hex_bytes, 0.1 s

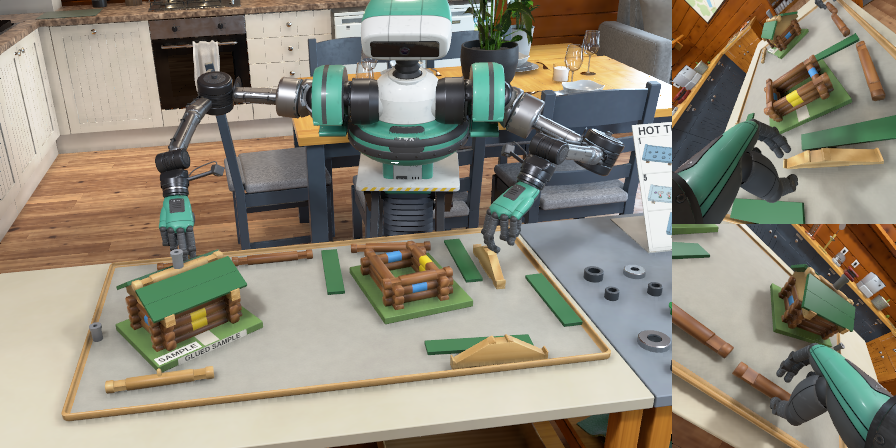R -374 764 1499, -1 100 0, 17 0 -98, 30, tips 15 24 124, 24 70 125, 6 69 125, -10 40 66, -22 39 59. L 331 716 1404, 1 100 -1, 85 -1 52, 32, tips 15 -23 124, 23 -70 125, 6 -70 125, -10 -40 66, -21 -39 60. Base. Camera 1627, -2 42 91, 100 4 0

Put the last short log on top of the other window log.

7F47FF84B800800800AFF800800800800800800800800800800800800800800800800800800800800800AA5800800800800800800800800800800800800800800800800800800
